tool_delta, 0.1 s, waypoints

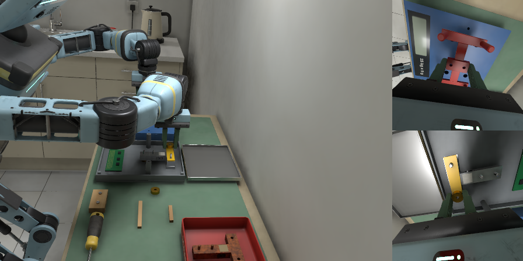R -38 526 964, -1 100 1, -98 0 -18, 24. L -148 476 1190, 1 100 0, 99 -1 12, 50. Base. Camera 1393, 4 43 90, 100 -9 0

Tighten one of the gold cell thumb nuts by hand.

R501500499499501502512 L500500500500499500490 B500499500
